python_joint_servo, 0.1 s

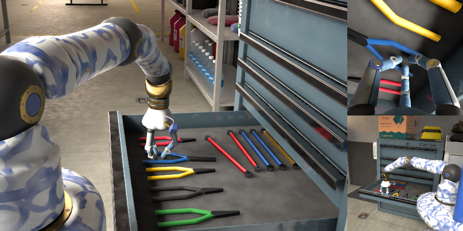R joints 5 82 11 40 -13 59 -101, 692 -16 16, 0 0 -100, -25 97 0, 17, tips 0 -16 146, 14 8 146, -14 8 146. Torso joints 277. Camera -369 -342 574, 90 24 -36, 27 -96 2
arm.servo_j([0.091, 1.436, 0.195, 0.690, -0.225, 1.034, -1.770])
arm.gripper.move(0.017)
arm.move_thumb(0.000, -0.016, 0.146)
arm.move_index(0.014, 0.008, 0.146)
arm.move_middle(-0.014, 0.008, 0.146)
torso.move(0.277)

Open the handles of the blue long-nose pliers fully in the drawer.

arm.servo_j([0.090, 1.462, 0.190, 0.635, -0.217, 1.061, -1.741])
arm.gripper.move(0.028)
arm.move_thumb(0.000, -0.022, 0.146)
arm.move_index(0.019, 0.011, 0.146)
arm.move_middle(-0.022, 0.013, 0.146)
